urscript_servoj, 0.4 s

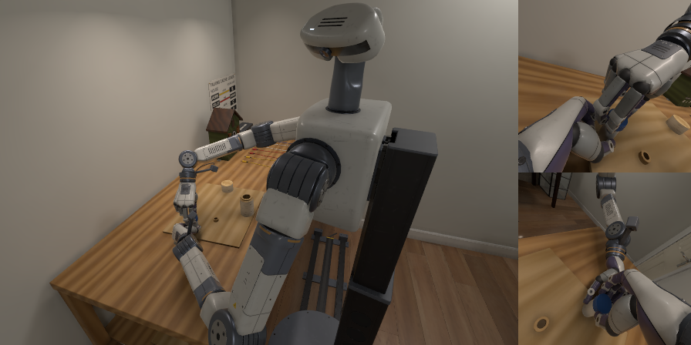R joints 70 5 -87 56 109 -68 -76, 536 85 80, 0 -1 -100, -46 89 -1, 29, tips 15 26 124, 24 70 125, 6 71 125, -10 40 64, -21 39 58. L joints 6 31 -30 96 55 -22 44, 535 91 36, 15 -85 -50, -98 -17 1, 14, tips 16 -27 124, 15 -67 125, 7 -45 63, -10 -43 56, -22 -42 51. Torso joints 813. Base. Camera -70 616 711, 43 -75 -50, -87 -49 -1
servoj([1.2257, 0.0869, -1.5271, 0.9788, 1.9026, -1.1788, -1.3247]) # right
rq_move(178) # right
set_thumb([0.015, 0.026, 0.124]) # right
set_index([0.024, 0.070, 0.125]) # right
set_middle([0.006, 0.071, 0.125]) # right
set_ring([-0.010, 0.040, 0.064]) # right
set_little([-0.021, 0.039, 0.058]) # right
servoj([0.1064, 0.5410, -0.5237, 1.6825, 0.9584, -0.3868, 0.7599]) # left
rq_move(217) # left
set_thumb([0.016, -0.027, 0.124]) # left
set_index([0.015, -0.067, 0.125]) # left
set_middle([0.007, -0.045, 0.063]) # left
set_ring([-0.010, -0.043, 0.056]) # left
set_little([-0.022, -0.042, 0.051]) # left
set_torso([0.813])
set_base([0.000, 0.000, 0.0000])

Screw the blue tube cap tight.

servoj([1.2784, 0.2678, -1.6965, 1.3833, 1.5076, -0.7049, -0.3079]) # right
rq_move(218) # right
set_thumb([0.018, 0.054, 0.113]) # right
set_index([0.022, 0.054, 0.120]) # right
set_middle([0.005, 0.056, 0.119]) # right
set_ring([-0.010, 0.040, 0.059]) # right
set_little([-0.020, 0.040, 0.055]) # right
servoj([0.1078, 0.5408, -0.5269, 1.6771, 0.9630, -0.3823, 0.7558]) # left
rq_move(255) # left
set_thumb([0.017, -0.050, 0.116]) # left
set_index([0.018, -0.044, 0.117]) # left
set_torso([0.814])
